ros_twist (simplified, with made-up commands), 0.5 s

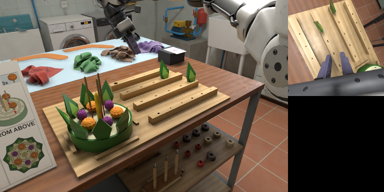R 818 -67 1029, -39 -28 -88, -91 24 33, 23. Base. Camera 153 367 1273, 71 -50 -50, -59 -81 -3

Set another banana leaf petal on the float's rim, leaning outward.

twist: {linear: {x: 0.016, y: -0.194, z: -0.085}, angular: {x: -0.01, y: -0.01, z: 0.43}}
gripper: {position: 0.023}
cmd_vel: {linear: {x: 0.000, y: 0.000}, angular: {z: 0.000}}
